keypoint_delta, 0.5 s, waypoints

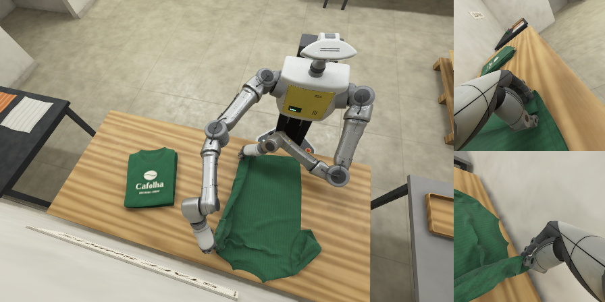R -126 1057 88, 3 100 -8, 33 -9 -94, 0, tips 17 43 134, 26 55 136, 3 51 134, -11 50 131. L 56 1194 575, -5 100 1, 99 5 -10, 35, tips 14 -25 134, 25 -76 135, 6 -77 135, -12 -78 131. Base. Camera 1220, -5 89 46, 100 6 0

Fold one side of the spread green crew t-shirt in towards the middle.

R500500500498500504501500496t506542476i492473486m503490494r500501500 L500501499488500502513501499t500494500i500508500m500509500r500508500 B500500500
